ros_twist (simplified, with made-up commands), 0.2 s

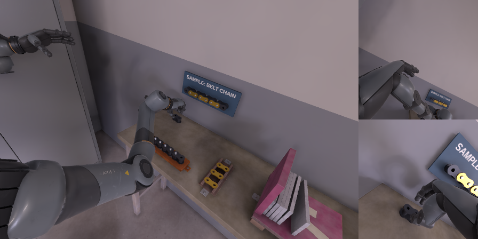R 773 -352 55, 29 -16 -94, 79 -51 33, 35, tips 16 21 123, 26 73 125, 6 73 124, -13 40 66. L 628 126 365, -3 -98 -19, -91 10 -39, 96, tips 17 13 122, 29 -106 123, 6 -107 125, -18 -107 121. Base. Camera 33 -461 568, 80 10 -60, 20 -97 10

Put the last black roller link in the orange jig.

right_twist: {linear: {x: 0.020, y: -0.006, z: -0.023}, angular: {x: 0.18, y: 0.37, z: 0.04}}
right_gripper: {position: 0.035}
right_thumb: {thumb_x: 0.000, thumb_y: 0.000, thumb_z: 0.000}
right_index: {index_x: 0.000, index_y: 0.000, index_z: 0.000}
right_middle: {middle_x: 0.000, middle_y: 0.000, middle_z: 0.000}
right_ring: {ring_x: 0.000, ring_y: 0.000, ring_z: 0.000}
left_twist: {linear: {x: 0.000, y: 0.000, z: 0.000}, angular: {x: 0.00, y: 0.00, z: 0.00}}
left_gripper: {position: 0.096}
left_thumb: {thumb_x: 0.000, thumb_y: 0.000, thumb_z: 0.000}
left_index: {index_x: 0.000, index_y: 0.000, index_z: 0.000}
left_middle: {middle_x: 0.000, middle_y: 0.000, middle_z: 0.000}
left_ring: {ring_x: 0.000, ring_y: 0.000, ring_z: 0.000}
cmd_vel: {linear: {x: 0.000, y: 0.000}, angular: {z: 0.00}}
